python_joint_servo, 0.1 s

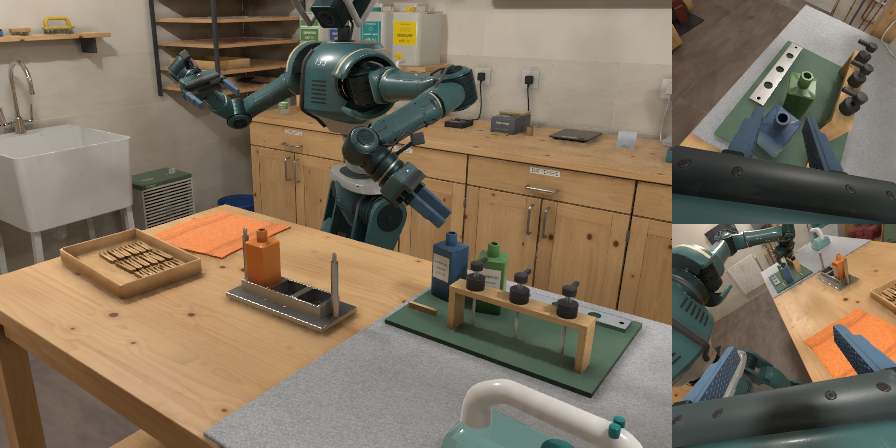R joints 52 32 -31 101 -57 87 -36, 393 -54 316, -36 88 -32, 93 31 -22, 110. L joints 74 109 -91 93 -130 103 123, 119 741 176, -60 53 -60, 67 75 -1, 46. Torso joints 477. Base. Camera 709 1738 565, -33 -88 -33, -94 35 -1
right.servo_j([0.901, 0.557, -0.534, 1.762, -1.003, 1.522, -0.634])
right.gripper.move(0.110)
left.servo_j([1.287, 1.896, -1.591, 1.616, -2.261, 1.800, 2.144])
left.gripper.move(0.046)
torso.move(0.477)
base.move(0.000, 0.000, 0.000)

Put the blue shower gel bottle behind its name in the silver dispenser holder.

left.servo_j([1.267, 1.888, -1.643, 1.584, -2.255, 1.729, 2.171])
